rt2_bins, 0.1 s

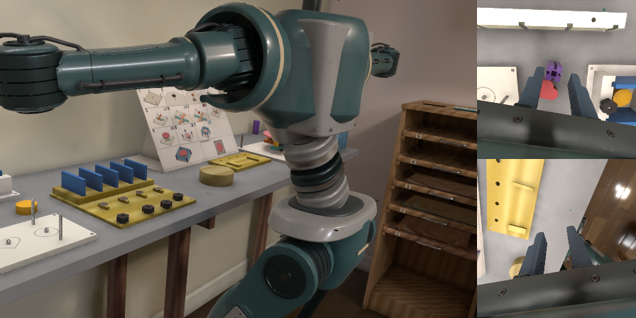R 285 -380 179, 0 0 -100, -87 -50 0, 29. L 452 679 98, 5 24 -97, 98 -20 1, 34. Base. Camera -386 830 389, 54 -81 -25, -81 -57 10

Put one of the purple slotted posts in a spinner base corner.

0 128 128 128 128 128 128 188 128 128 120 128 128 128 176 128 128 128
